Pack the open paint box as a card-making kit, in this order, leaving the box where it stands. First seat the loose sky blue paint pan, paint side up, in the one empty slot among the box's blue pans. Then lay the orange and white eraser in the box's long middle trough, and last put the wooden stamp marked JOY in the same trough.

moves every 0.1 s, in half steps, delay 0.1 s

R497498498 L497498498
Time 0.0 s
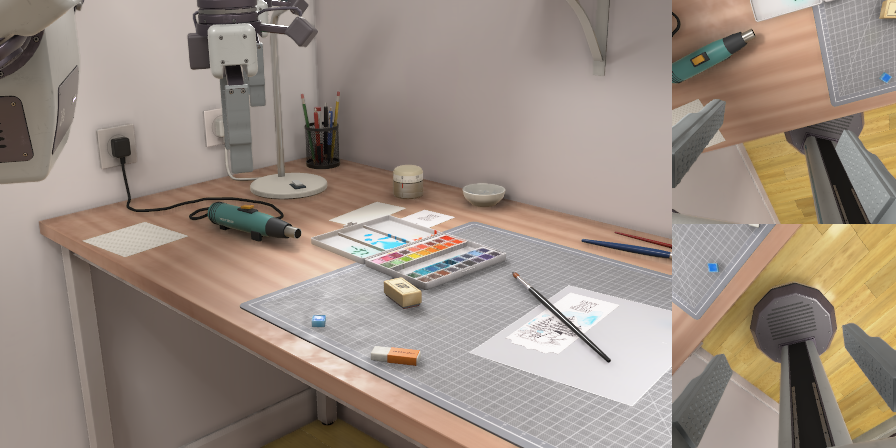C519 R472557482500600500518500402104e497463431 L468557579500600500518500402104e416457597

hold
R498500499 L497500498498502499500
R499500497 L495502497496502499500
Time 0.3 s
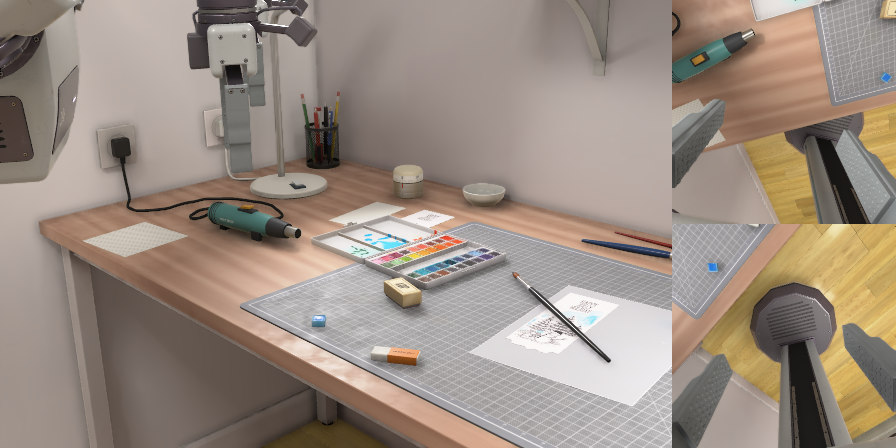C519 R472557482500600500518500402104e497463431 L468557579500600500518500402104e416458597

L491506496493504500500e492506504
L487508494488508499500e485506507
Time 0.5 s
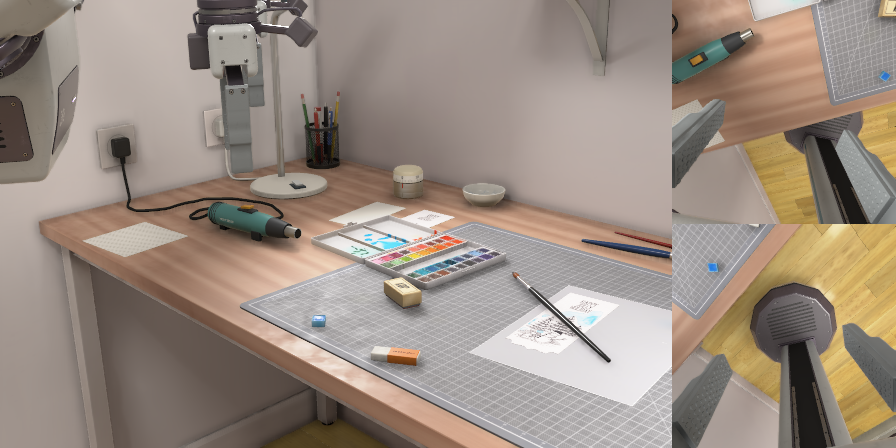C519 R472557482500600500518500402104e497463431 L468557579500600498517498401104e415458598

L487510491485510497500e482512512
L485512490483512496500e477518516
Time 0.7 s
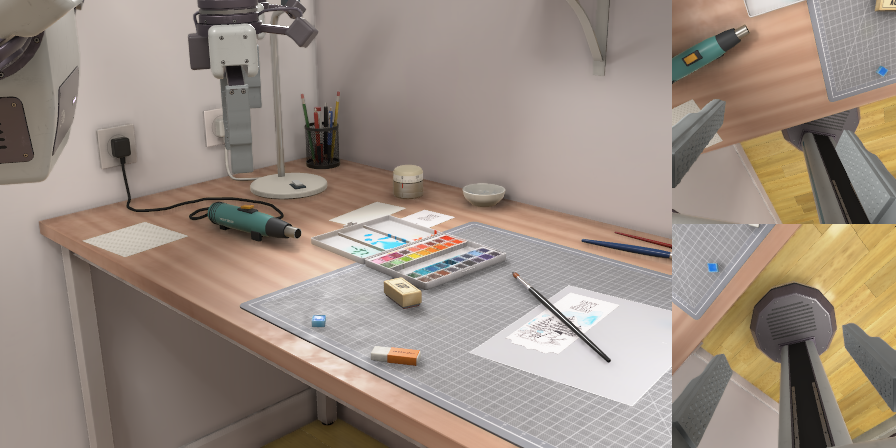C519 R472557482500600500518500402104e497463431 L467559578500600494514494401104e413459598

L482516488479514495500e473524518
L482516483476516493500e469528520
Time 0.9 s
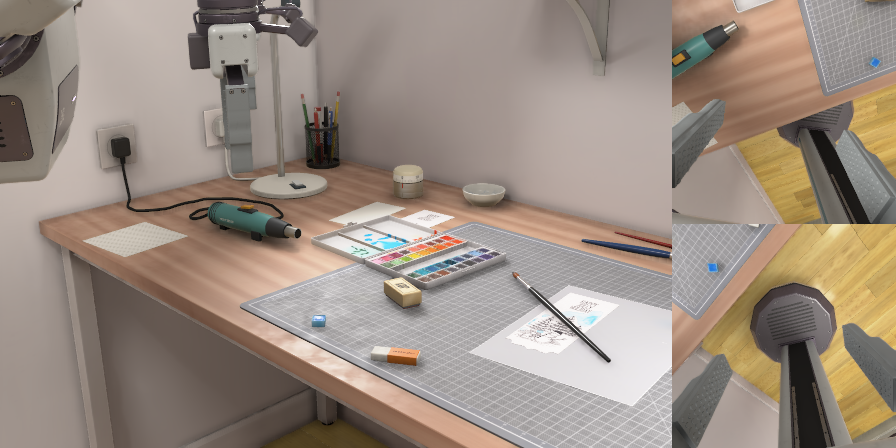C519 R472557482500600500518500402104e497463431 L465560577501599488510488401104e410461600

L483518479472518491500e466532521
L484520474470522487500e464540524
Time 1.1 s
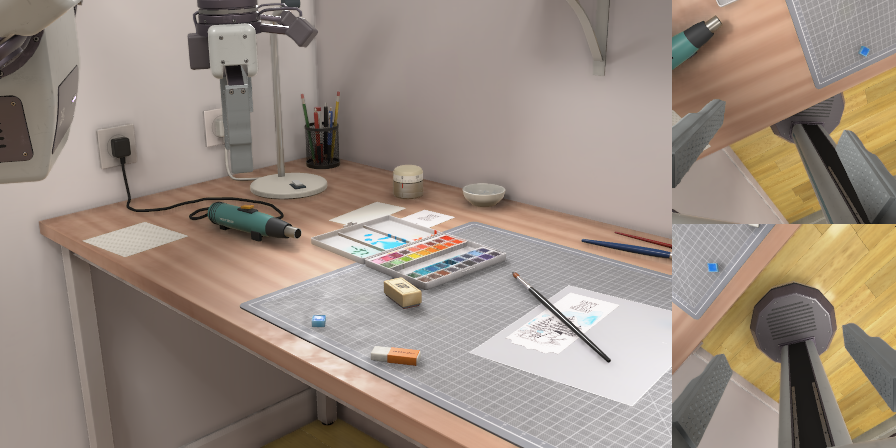C519 R472557482500600500518500402104e497463431 L464562576502598479504479402104e406464602

L485520468468524483500e464546524
L487520462466526479500e464550524
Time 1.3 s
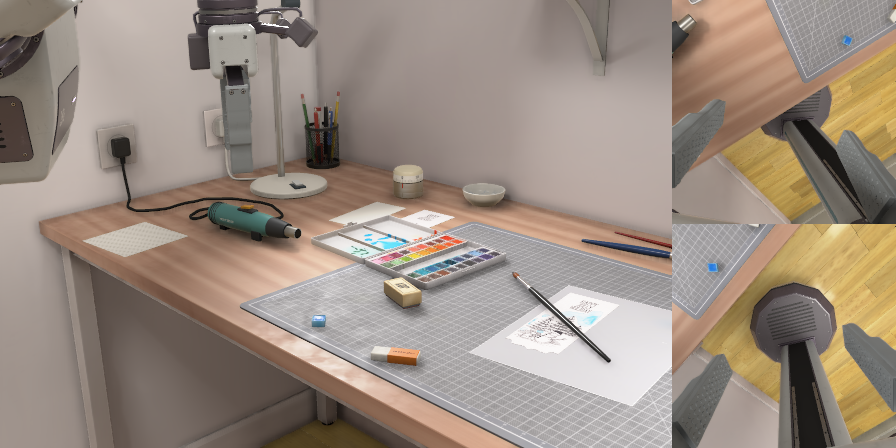C519 R472557482499600500518500402104e497463431 L462564574505595468495468405104e402468605

L489520456463528472500e465556522
L493518449461530468500e469562525
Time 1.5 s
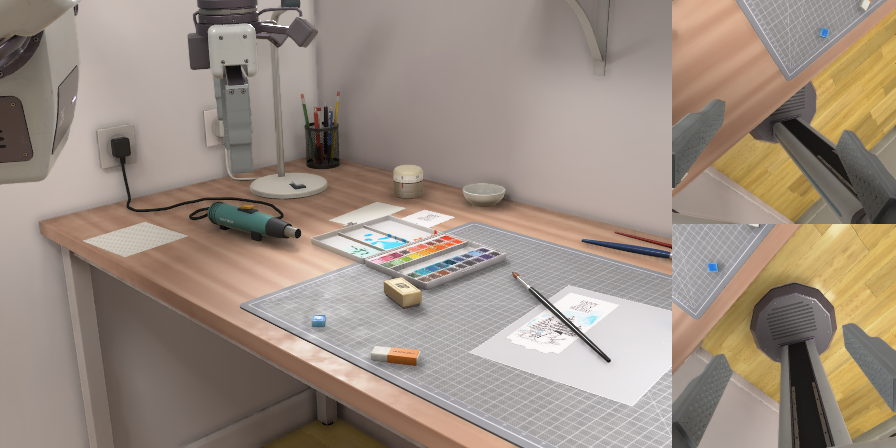C519 R472557482500600500518500402104e497463430 L461567570508589456483458411104e398473607

L495514443462532464500
L497512440462532457500
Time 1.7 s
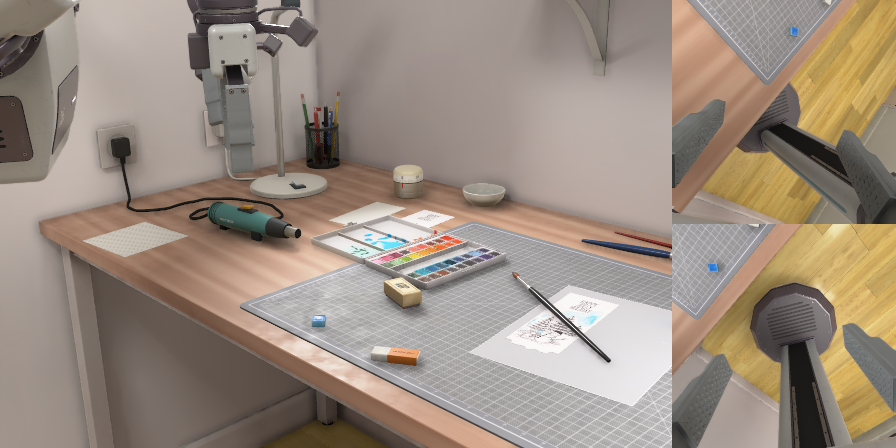C519 R472557482500600500518500402104e497463430 L460569565512581442468448421104e394479610

L501508435462530452500e479580520
L501504431461530447500e489588516
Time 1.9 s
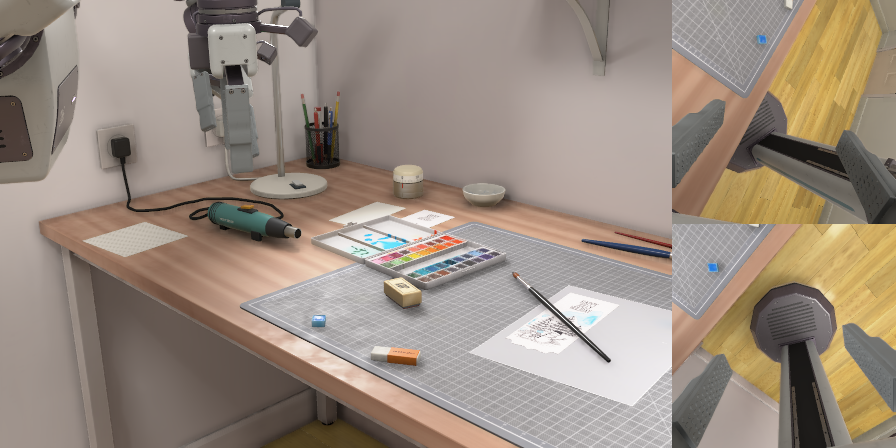C519 R472557482500600500518500402104e497463430 L460570559516569430451444433104e391486612

L502500426462530442500e497588515
L502498426463528441500e507590512
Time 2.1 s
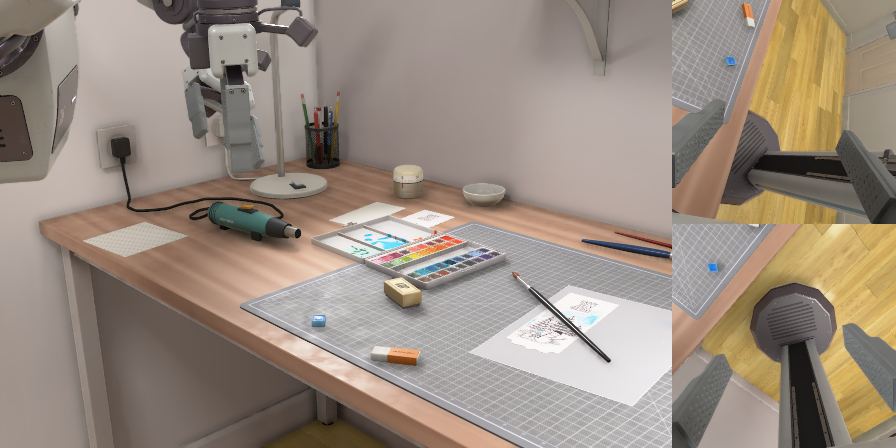C519 R472557482500600500518500402104e497463430 L461571551520555419433447448104e390496614

L505500421466524443500e520592509
L514512415473518457500
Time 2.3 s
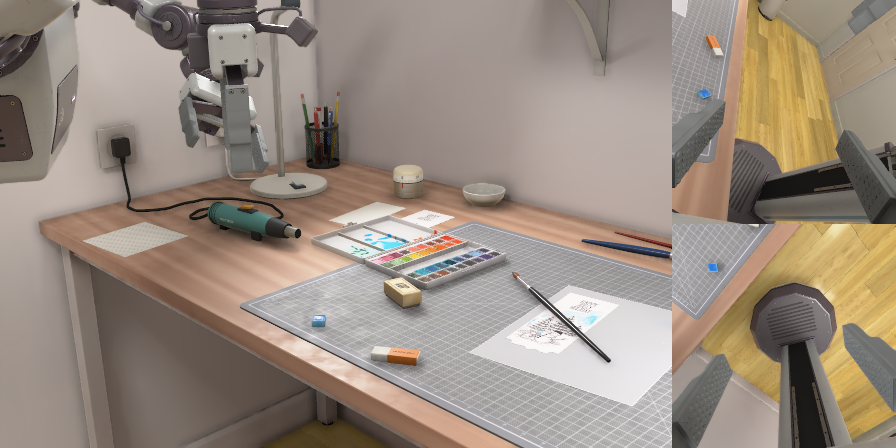C519 R472557482500600500518500402104e497463430 L461571544521539410418457462104e390505615

L522532411485514480500e558598501
L526548406496514502500e579594494
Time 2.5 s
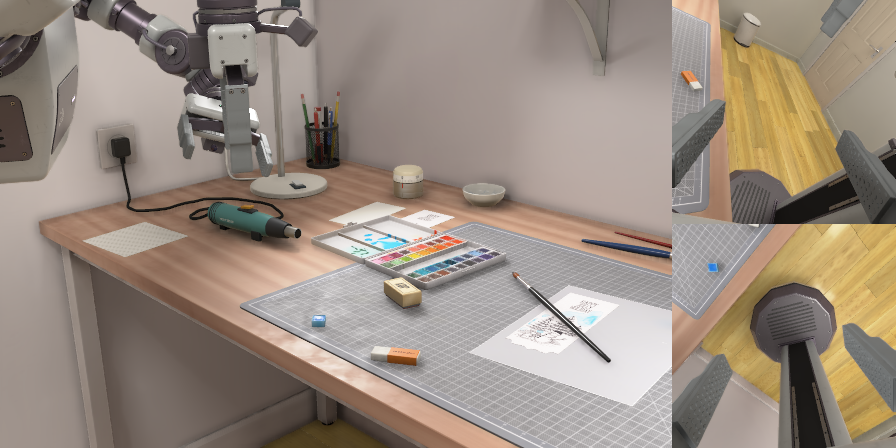C519 R472557482500600500518500402104e497463430 L463572535520525405409469472104e394515615

L526550406508518513500e598578487
L520552407519522515500e607562481
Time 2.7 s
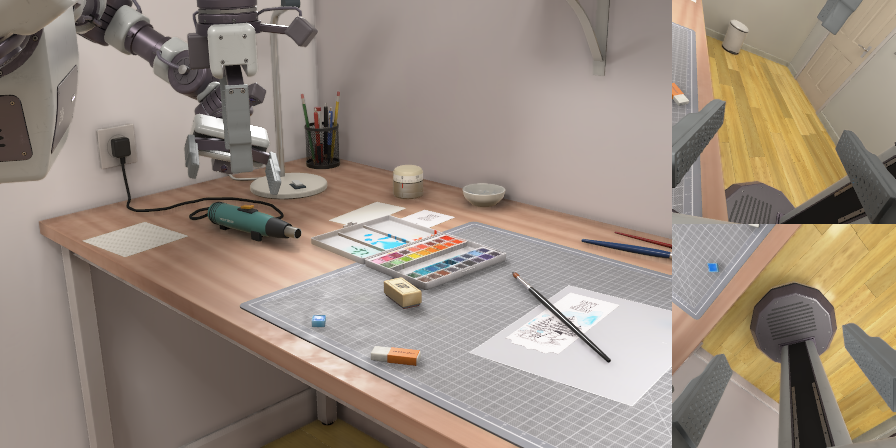C519 R472557482500600500518500402104e497463430 L466577526515523404408469478104e402525615

L514550415525524513500e615536477
R497498498 L508548425530524509500e620518471
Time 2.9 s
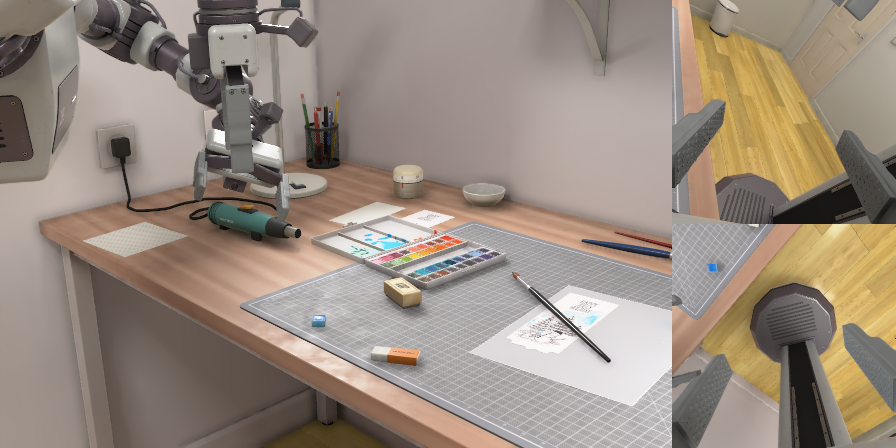C519 R472557482500600500518500402104e497463431 L469583516506528404408465484104e413532613

L505548440535526505500e621502464
L504548455540526501500e620486459
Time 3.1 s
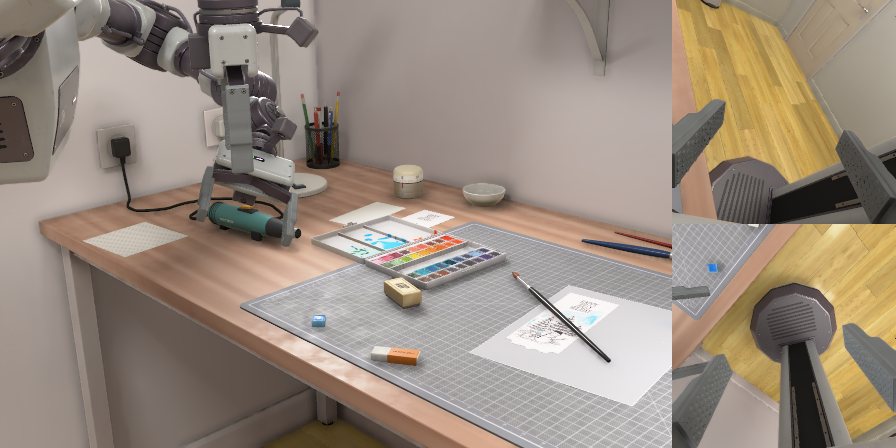C519 R472557482500600500518500402104e497463431 L470588508496538408408463489104e426534610

L506546473544526496500e614472454
L510542490547526491500e606460451
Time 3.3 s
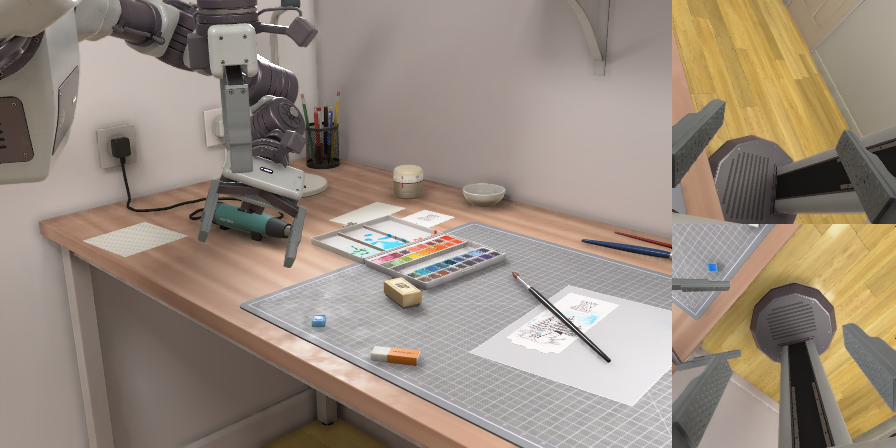C519 R472557482500600500518500402104e497463431 L470593502487550415407463492104e438533606

L516538509548524490500e598448449
L523532523549522485500e591438446
